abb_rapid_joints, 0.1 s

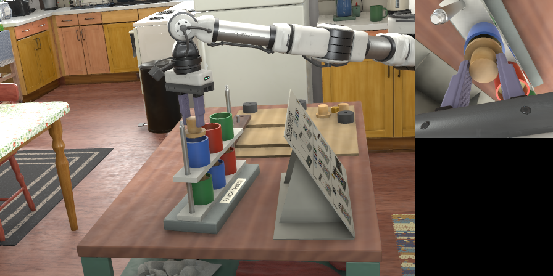R joints -57 103 85 39 85 104 136, 781 410 1108, 0 -1 -100, 88 -48 0, 31. Torso joints 679. Base. Camera 447 1695 1501, 22 -92 -31, -98 -20 -10
MoveAbsJ [-57.5,103.2,84.8,39.4,85.1,103.7,135.8], vmax, fine, tool0;
g_MoveTo 31.5;
Set_torso [679.2];
Set_base [0.0,0.0,0.0];

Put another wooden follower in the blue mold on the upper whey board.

MoveAbsJ [-57.5,102.8,84.9,39.6,85.2,103.3,135.7], vmax, fine, tool0;
g_MoveTo 29.7;
Set_base [-0.1,0.1,0.0];
